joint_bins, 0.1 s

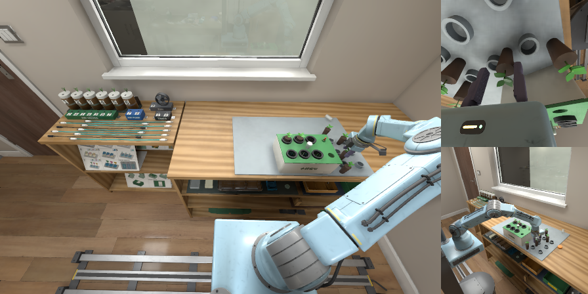R joints 63 58 33 78 -51 65 -111, 499 -433 66, 0 1 -100, -94 33 0, 46. Torso joints 496. Base. Camera 16 187 698, 63 2 -78, 3 -100 0

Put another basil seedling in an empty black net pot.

128 128 128 128 128 128 128 87 128 128 128 128
